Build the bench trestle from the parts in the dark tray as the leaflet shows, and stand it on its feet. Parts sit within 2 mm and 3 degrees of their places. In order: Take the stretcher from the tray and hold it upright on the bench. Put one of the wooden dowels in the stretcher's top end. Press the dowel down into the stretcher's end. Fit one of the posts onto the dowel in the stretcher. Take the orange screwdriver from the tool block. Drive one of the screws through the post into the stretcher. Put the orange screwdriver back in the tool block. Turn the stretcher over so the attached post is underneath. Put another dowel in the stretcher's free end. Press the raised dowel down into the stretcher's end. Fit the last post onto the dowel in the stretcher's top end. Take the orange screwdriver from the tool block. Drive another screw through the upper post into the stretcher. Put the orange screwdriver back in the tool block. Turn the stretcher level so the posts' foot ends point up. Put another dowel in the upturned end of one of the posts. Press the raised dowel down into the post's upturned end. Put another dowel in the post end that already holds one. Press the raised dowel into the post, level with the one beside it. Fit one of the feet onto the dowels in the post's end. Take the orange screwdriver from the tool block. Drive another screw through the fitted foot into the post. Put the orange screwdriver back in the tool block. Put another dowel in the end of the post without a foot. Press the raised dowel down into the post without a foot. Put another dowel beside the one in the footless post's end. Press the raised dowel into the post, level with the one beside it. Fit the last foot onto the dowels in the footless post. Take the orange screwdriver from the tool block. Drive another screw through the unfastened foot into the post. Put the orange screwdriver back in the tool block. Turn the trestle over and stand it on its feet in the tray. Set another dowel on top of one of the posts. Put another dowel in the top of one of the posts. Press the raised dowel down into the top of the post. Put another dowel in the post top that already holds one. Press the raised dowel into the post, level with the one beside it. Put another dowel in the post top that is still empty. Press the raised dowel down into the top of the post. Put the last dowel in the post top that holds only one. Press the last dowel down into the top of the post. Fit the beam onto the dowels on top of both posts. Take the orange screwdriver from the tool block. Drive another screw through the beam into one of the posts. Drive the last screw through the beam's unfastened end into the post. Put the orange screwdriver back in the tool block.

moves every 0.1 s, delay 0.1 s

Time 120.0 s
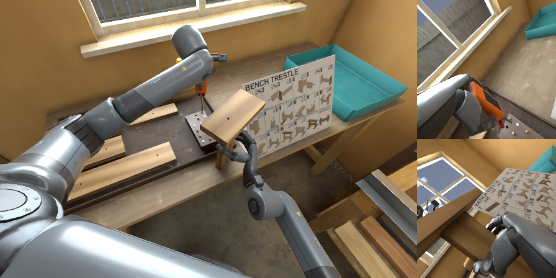C553 R514620345422498562562499578063t517507624i527587625m506587625r484587621e573618218 L491607400500600501497501400035t516481623i526429625m506428625r486437621e425583318

R501506500i501473497m499483497r497493500 L503501498
Ri501472496m499483497r497493500
Ri501472496m499483497r497493500
Ri501472496m499483497r497493500
Ri501473497m499483497r497493500
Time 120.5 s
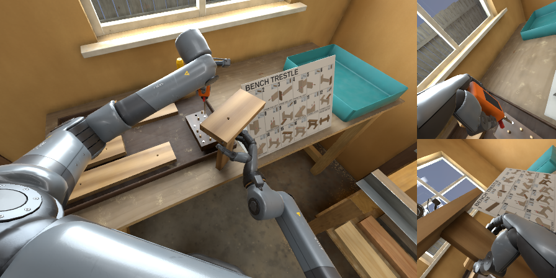C553 R514620345422498562562499578063t517507624i527587625m506587625r484587621e573618218 L494608398500600501494501400035t516481623i526429625m506428625r486437621e426584317

Ri501473497m499483497r497493500
Ri501473497m499483497r497493500
Ri501472496m499483497r497493500 L501500500
Ri501472496m499483497r497493500 L500502500501500499500
Ri501472496m499483497r497493500 L499504500502500499500
Ri501473497m499483497r497493500 L498505501502500499500
Ri501473497m499483497r497493500 L499505500t507459485m500519493
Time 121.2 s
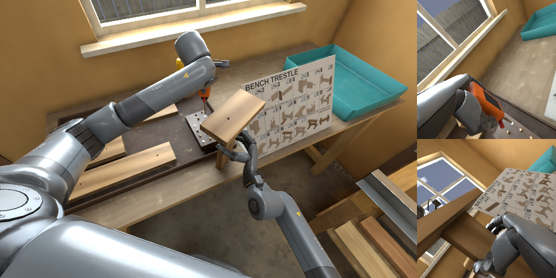C553 R514620345422498562562499578063t517507624i527587625m506587625r484587621e573618218 L494609398501600501494501400035t516481623i526429625m506428625r486437621e425585317

Ri501473497m499483497r497493499 L500503500501500500500
Ri501472496m499483497r497493499 L501501500
Ri501472496m499483497r497493500 L501502501
Ri501472497m499483497r497493500 L500503501
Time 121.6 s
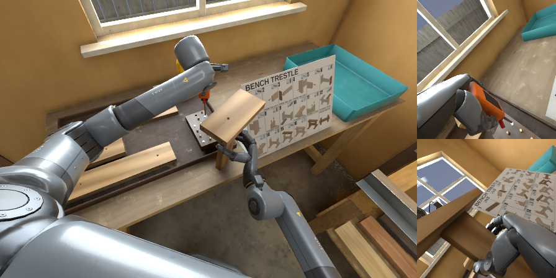C553 R514620345422498562562499578063t517507624i527587625m506587625r484587621e573618218 L494611398502600504494504400035t517481623i526429625m506429625r486437621e424586316

Ri501473497m499483497r497493500 L500504500
Ri501473497m499483497r497493500 L500504500
Ri501472496m499483497r497493500 L500505500
Ri501472496m499483497r497493500 L500506500
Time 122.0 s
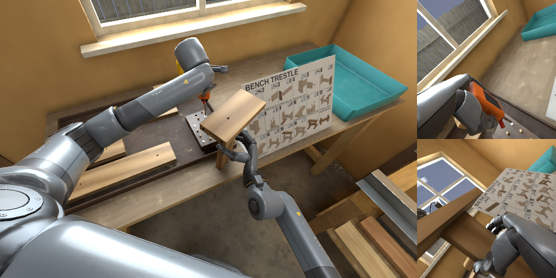C553 R515620346422498562562499578063t517508624i527587625m506587625r484588621e573618218 L494612398502600504494504400035t517481623i526429625m506429625r486437621e424586315

Ri501472496m499483497r497493500 L500507500
Ri501472496m499483497r497493500
Ri501472497m499483497r496493500
Ri501472497m499483497r496493500
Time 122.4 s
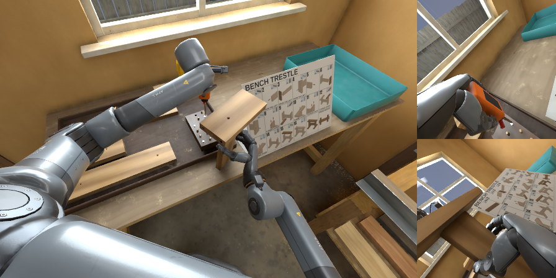C553 R515621346422498562562499578063t517508624i527587625m506587625r484588621e573618218 L494612398502600504494504400035t517481623i526429625m506429625r486437621e424587316

Ri501472496m499483497r496493500 L499505501
Ri501472496m499483497r496493500 L499503501
Ri501472496m499483497r496493500 L499500501
Ri501472497m499483497r496493500 L500491501
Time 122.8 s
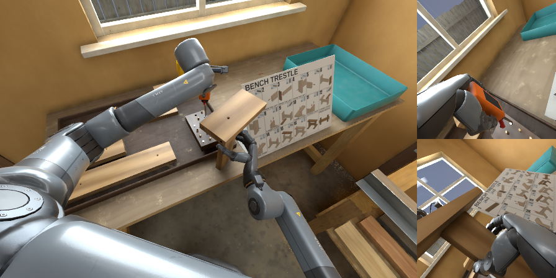C553 R514620346422498562562499578063t517508624i527587625m506587625r484588621e573618218 L494613398502600503494503400035t517481623i526429625m506429625r486437621e424587315

Ri501472497m499483497r496493500 L500485501
Ri501472497m499483497r496493500 L501482500e499491505
Ri501472496m499483497r496493500 L501479500
Ri501472496m499483497r496493500 L500476500
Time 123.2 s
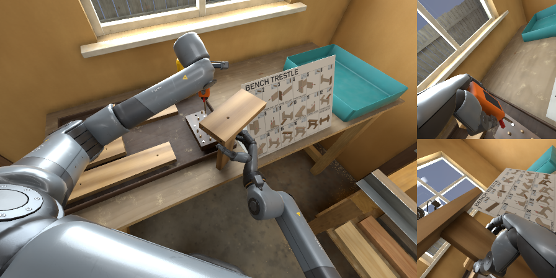C553 R514621345422498562562499578063t517508624i527587625m506587625r484588621e573618218 L494608398502600504495504400035t518481623i526429625m506429625r486437621e424585316

Ri501472496m499483497r496493500 L499475500
Ri501472496m499483497r496493500 L500472496500502500500
Ri501472496m499483497r496493500 L500467489500506500500
Ri501472497m499483497r496493500 L499460482500510500500
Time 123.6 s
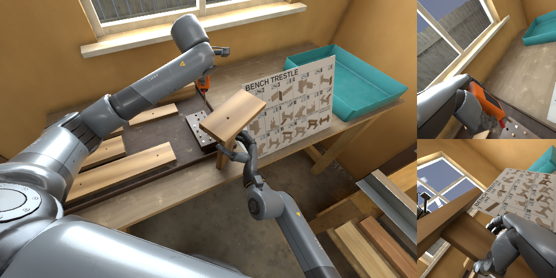C553 R514621345422498562562499578063t517508624i527587625m506587625r484588621e573618218 L494598397502600504493504400035t518481623i526429625m506429625r486437621e424581318

Ri501472497m499483497r496493500 L498451478500512500500
Ri501472496m499483497r496493500 L499446475499513501500t504459484
Ri501472496m499483497r496493500 L499444473499514501500e493479507
Ri501472496m499483497r496493500 L500445471499514500500
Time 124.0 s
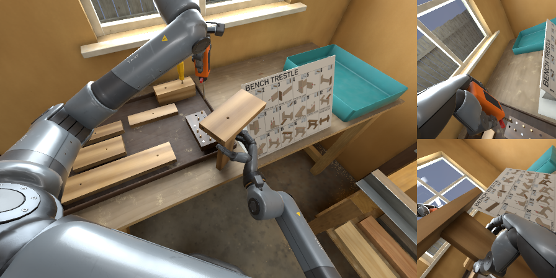C553 R514621345422498562562499578063t517508624i527587625m506587625r484588621e573618218 L493578388502600503477504403035t517481623i526429625m506429625r486437621e421576320

Ri501472496m499483497r496493500 L501445470500514500500
Ri501472497m499483497r496493500 L504447468500514500500e497472509
Ri501472497m499483497r496493500 L507449465499514500500e489459507
Ri501472496m499483497r496493500 L512454461499515500500e486453504
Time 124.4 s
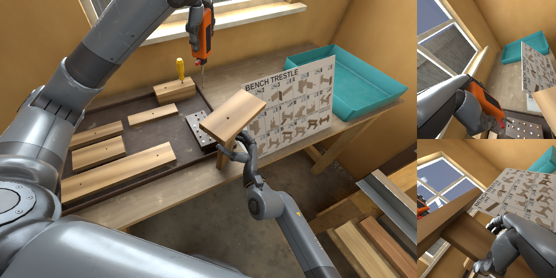C553 R514621345422498562562499578063t517508624i527587625m506587625r484588621e573618218 L494555375502600503457504410035t516481623i526430625m506429625r486437621e419566323

Ri501472496m499483497r496493500 L517462456500516500500e493461503
Ri501472496m499483497r496493500 L524477453500515500500e498470502
Ri501472496m499483497r496493500 L532495453499515500500e505485504
Ri501472496m499483497r496493500 L531507460499513500500e509497505
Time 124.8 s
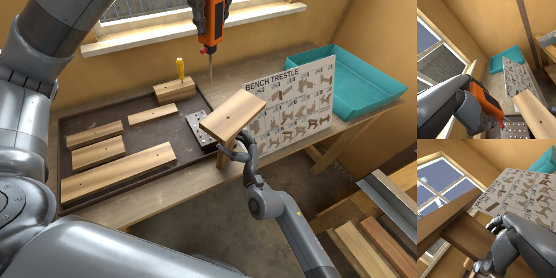C553 R515620346422498562562499578063t517508624i527587625m506587625r484588621e573618218 L501540357502600503438504422035t516481623i526430625m506429625r486437621e415549325

Ri501472496m499483497r496493500 L523510472499509500500
Ri501472497m499483497r496493500 L513506484499505500500
Ri501473497m499483497r496493500 L507503493499503499500
Ri501472497m499483497r496493500 L503501498
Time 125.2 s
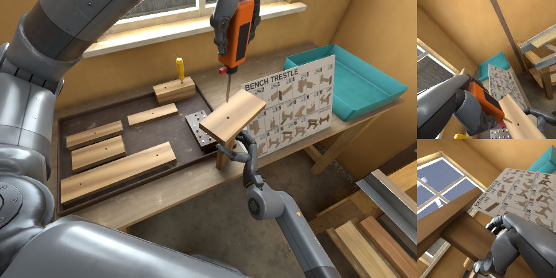C553 R514620345422498562562499578063t517508624i527587625m506587625r484588621e573618218 L511543343502600502428503431035t516481623i526430625m506429625r486437621e419549327

Ri501472496m499483497r496493500
Ri501472496m499483497r496493500
Ri501472496m499483497r496493500
Ri501472496m499483497r496493500
Ri501472496m499483497r496493500
Ri501472497m499483497r496493500
Ri501472497m499483497r496493500 L504499501
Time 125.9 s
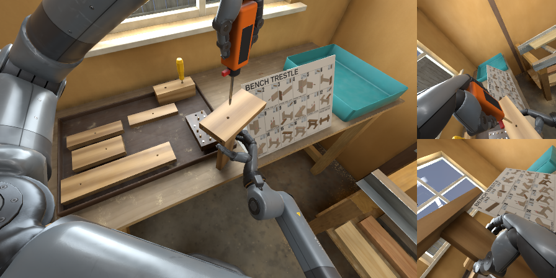C553 R514620345422498562562499578063t517508624i527587625m506587625r484588621e573618218 L512543343503600501427503432035t516481623i526430625m506429625r486437621e419549327

Ri501472496m499483497r496493500 L511499503
Ri501472496m499483497r496493500 L518499505
Ri501472496m499483497r496493500 L523499507
Ri501472496m499483497r496493500 L525499508500499500500
